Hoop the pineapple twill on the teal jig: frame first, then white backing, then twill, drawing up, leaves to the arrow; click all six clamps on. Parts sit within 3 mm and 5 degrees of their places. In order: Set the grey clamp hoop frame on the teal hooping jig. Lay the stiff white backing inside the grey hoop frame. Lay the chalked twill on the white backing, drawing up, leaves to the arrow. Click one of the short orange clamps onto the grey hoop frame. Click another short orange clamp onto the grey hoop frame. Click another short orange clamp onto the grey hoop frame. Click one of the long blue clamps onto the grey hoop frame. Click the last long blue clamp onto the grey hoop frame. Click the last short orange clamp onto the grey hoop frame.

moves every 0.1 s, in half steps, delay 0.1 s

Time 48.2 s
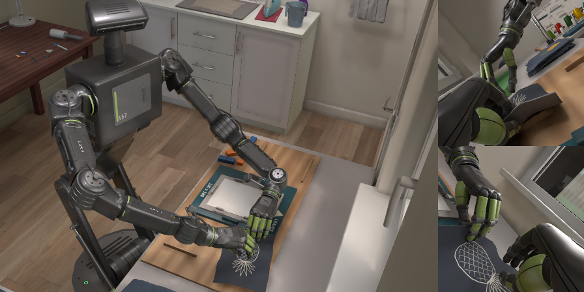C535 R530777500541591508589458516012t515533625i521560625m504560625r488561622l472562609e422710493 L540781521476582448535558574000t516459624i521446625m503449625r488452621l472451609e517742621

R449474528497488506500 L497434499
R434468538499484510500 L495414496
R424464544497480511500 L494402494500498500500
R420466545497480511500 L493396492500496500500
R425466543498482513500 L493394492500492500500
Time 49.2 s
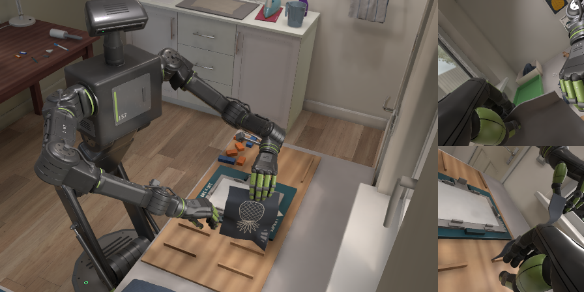C535 R501764516526596512587472540012t515533625i521560625m504560625r488561622l472562609e406683486 L538733518487582445519557580000t516459624i521446625m503449625r488452621l472451609e528733630

L508466532504464503500
L511486542504464503500
L513498545504464503500
L514500547504464503500
L514502547505464502500
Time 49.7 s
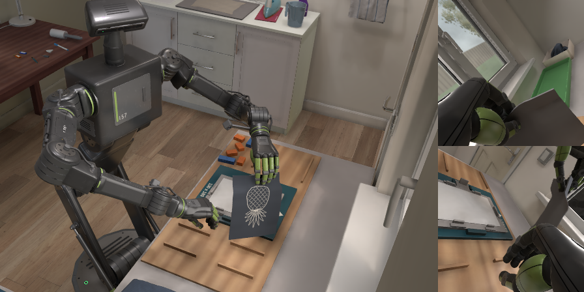C535 R501764516525596512587472540012t515533625i521560625m504560625r488561622l472562609e406683486 L542727528504584446490554584000t516459624i521446625m503449625r488452621l472451609e531731641

L516502546505464502500
L516504546505464502500
R498498501 L516502546505464502500t500485494i499511495
L515502544506464503500
L515502544506464503500
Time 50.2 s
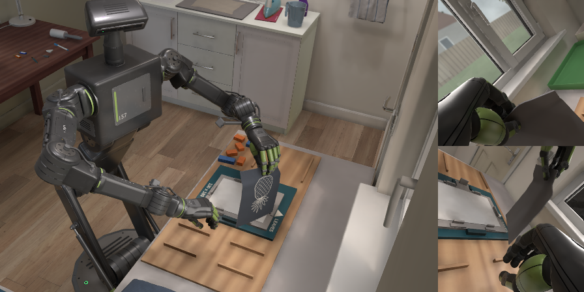C535 R501764516525596512587472540012t515533625i521560625m504560625r488561622l472562609e407683486 L547728541520587455461550577000t516459624i521446625m503449625r488452621l472451609e528735648

L513504545505466502500
L514502547505466502500
L516502546505464502500
L515502544505466502500
L512502539505468502500
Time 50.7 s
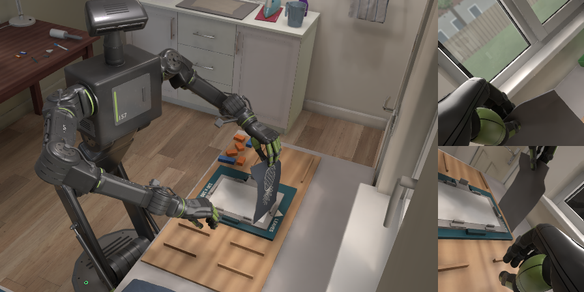C535 R501764516525596512587472540012t515533625i521560625m504560625r488561622l472562609e406683486 L552729554531589467436545562000t516459624i521446625m503449625r488452621l472451609e526738650

L511502533505472502500t499485494r500501500
L506500524503480501500
L504500516502488499500
L502500508
L499498503
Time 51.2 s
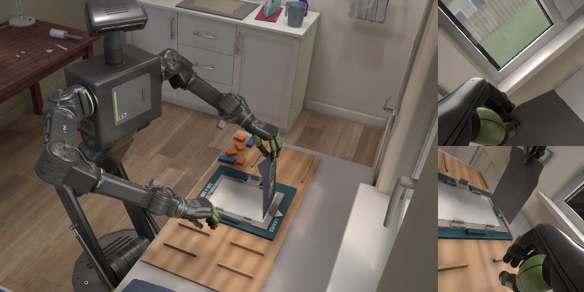C535 R501764516525596512587472540012t515533625i521560625m504560625r488561622l472562609e406683486 L555730561536590476424543549000t515459624i521446625m503449625r487452622l472451609e526739649

hold
hold
L507506501504502500500
L513514500508506498500
L516520496509508495500
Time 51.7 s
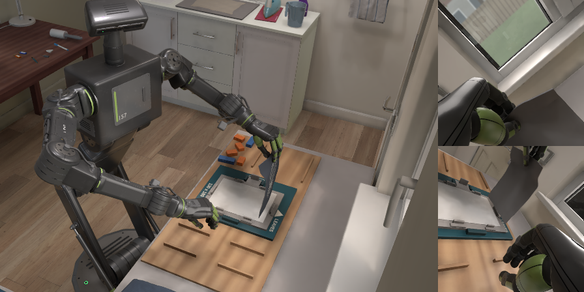C535 R501764516525596512587472540012t515533625i521560625m504560625r488561622l472562609e407683486 L556732561536591478425542551000t515459624i521446625m503449625r487452622l472451609e526739649

L514524497509506495500e504494512
L507526501505504497500
L496524505
L469524514499500498500
L445520525498500496500
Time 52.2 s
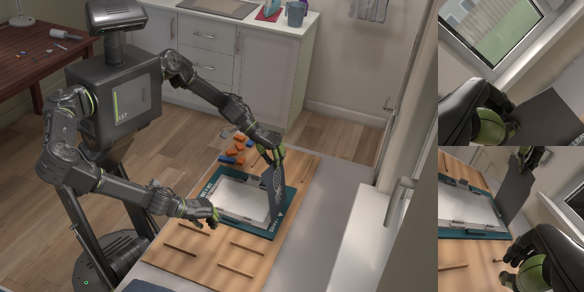C535 R501764516525596512587472540012t515533625i521560625m504560625r488561622l472562609e407683486 L558739561537591481428541556000t515459624i521446625m503449625r487452622l472451609e526739652

L431522533
R499498503 L428524534500500496500
R511500512499498498500 L428530534500500496500
R524502523501494497500 L429538532498500496500
R540506540503490496500 L435546531498500496500e467522536
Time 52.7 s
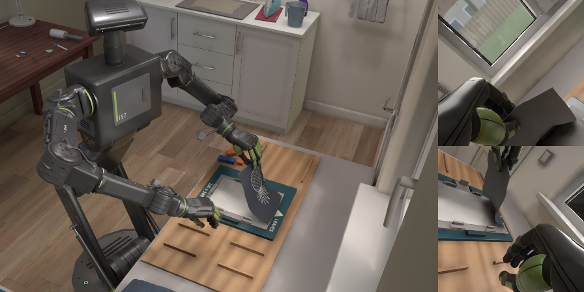C535 R502764518526596513587471541012t515533625i521560625m504560625r488561622l472562609e408684486 L539746569541589480430544556000t515459624i521446625m503449625r487452622l472451609e519745660

R556510554503488494500 L439552531498500496500e466520539
R566512564505488493500 L448556526497500495500e462520539
R571512568504486491500 L455560522497500495500e461516537
R574510569504484491500 L462562518500500496500
R570512567504486491500 L469560514500500496500
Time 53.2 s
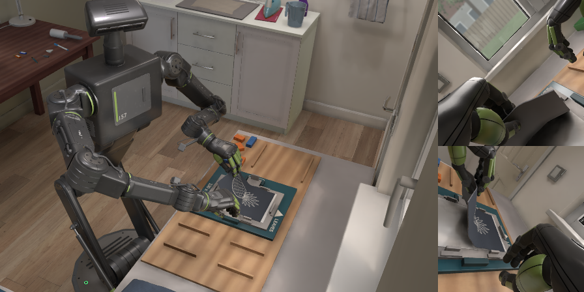C535 R520767534529594520579465551012t515533625i521560625m504560625r488561622l472562609e423694491 L525762576545587478432549555000t515459624i521446625m503449625r487452622l472451609e508751671

R565512562504486491500 L476558511498500496500
R557510555505488493500 L480556509
R542506541503492494500 L483546507499502498500
R526502527503494496500 L487534505
R511500512 L492516502499500498500
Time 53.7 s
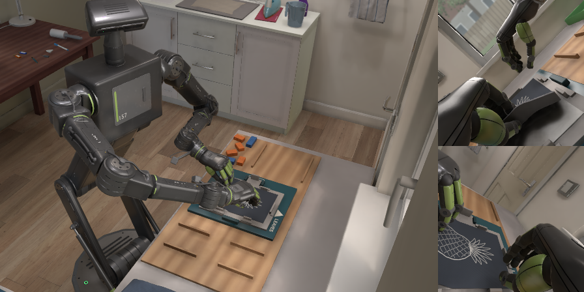C535 R536770549532591527570458557012t515533625i521560625m504560625r488561622l472562609e438706502 L519777579547585477433551555000t515459624i521446625m503449625r487452622l472451609e500753678

L496504500
hold
hold
hold
hold
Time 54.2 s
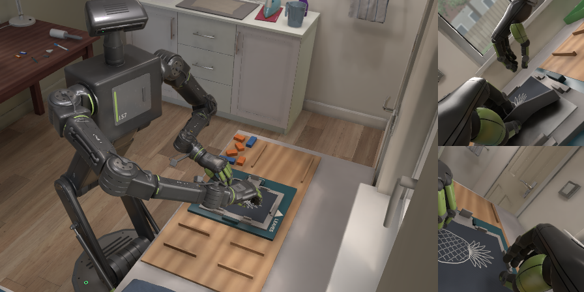C535 R537771550532591528570458558012t515533625i521560625m504560625r488561622l472562609e440707503 L519779579547585477434551554000t515459624i521446625m503449625r487452622l472451609e499754678

hold
R496498497
hold
hold
hold
R498502513 L495498503
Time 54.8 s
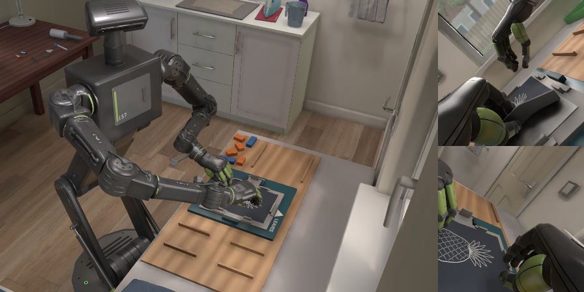C535 R537771550532591528570458558012t515533625i521560625m504560625r488561622l472562609e440707503 L519779579547585477434551554000t515459624i521446625m503449625r487452622l472451609e499754678

R500508525 L491498505500498500500
R502514538
R504518546
R505524547 L497498499
R503528539
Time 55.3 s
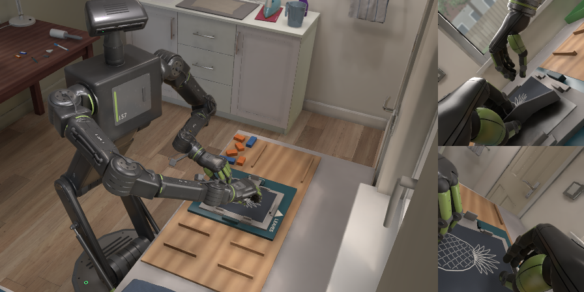C535 R538774557532591528570458558012t515533625i521560625m504560625r488561622l472562609e442709506 L518778580547585477433551554000t515459624i521446625m503449625r487452622l472451609e498754679

R499526523
R497522506
R497518499
R497514499
R497506499
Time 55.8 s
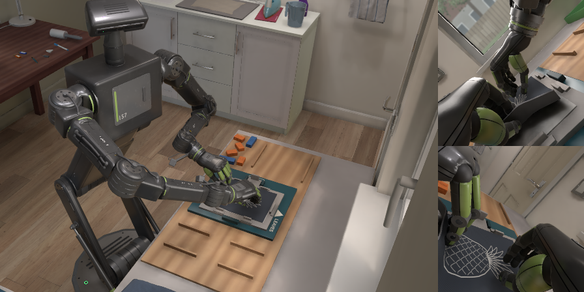C535 R538781563532591527570458558012t515533625i521560625m504560625r488561622l472562609e444715510 L518779579547585477433551554000t515459624i521446625m503449625r487452622l472451609e498754678

R498500496 L499498498
R499500494 L499498494
R501500493t499499500 L498498492t498485494i499511496m501506497r501502499
hold
R497498499t499498500
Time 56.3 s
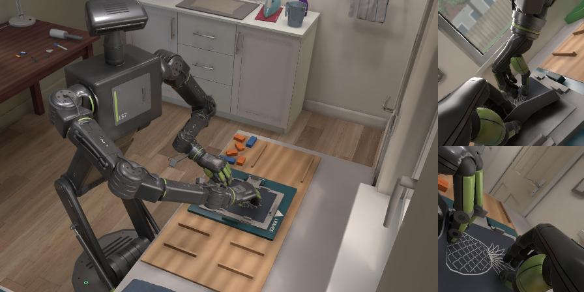C535 R539782562532591528570458558010t516535624i521560625m504560625r488561622l472562609e444716511 L518779579547585477433551554000t515459624i521446625m503449625r487452622l472451609e498755677

hold
R497498499t499497500
Rt499497501
R497496499
R497494499
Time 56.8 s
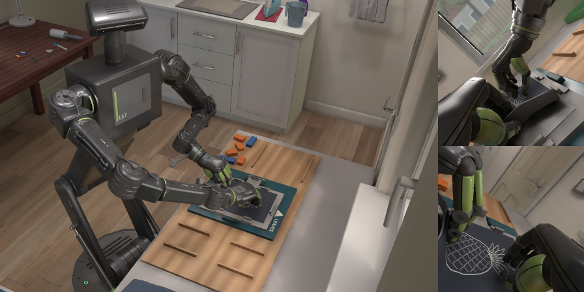C535 R539782562532591528570458558011t515534624i521560625m504560625r488561622l472562609e444716511 L518779578547585477433551554000t515459624i520446625m504449625r488452622l472451609e498755677

R497492499 L497498504500502500500
R498490501 L498496508500504500500
R498498501t500501500
R496508502
R497506499
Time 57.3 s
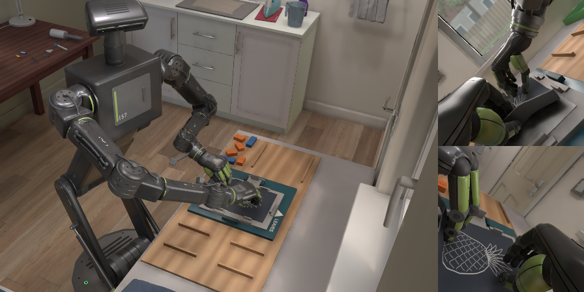C535 R539782561532591527570458558013t515532625i521560625m504560625r488561622l472562609e444716510 L518778579547585476434551555000t515459624i520446625m504449625r488452622l472451609e499753679

R498502496 L498500496
R499502494 L499500494
R499502494t500498500 L499498494e507498492
R497500495
Rt500496500
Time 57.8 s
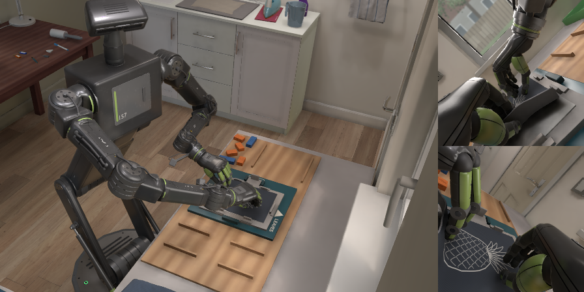C535 R539782561532591528570458558009t515536624i521560625m504560625r488561622l472562609e444716511 L518779578547585476434551555000t515459624i520446625m504450625r488452622l472451609e499753678

hold
Rt500496501 Lt500485494m501505497r500501500
Rt500496501 Lt500489496i500508497m501504498
R498500501 Lt500496499i500503499m500501500r500500499
Rt500495501 Lt500501500i500499500m499499500r500499500l500499500
